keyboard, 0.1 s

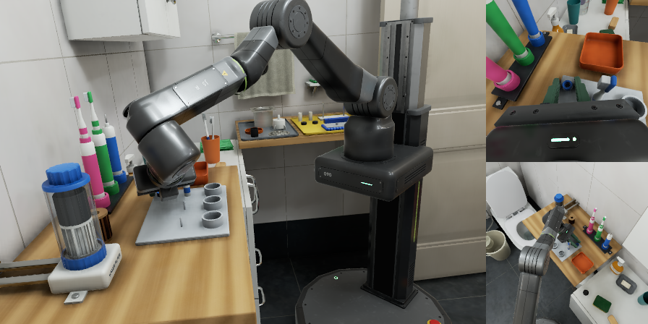R -200 288 717, -32 57 75, 92 0 39, 29. Camera 313, -2 32 95, 100 7 0

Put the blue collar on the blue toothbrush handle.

> x29
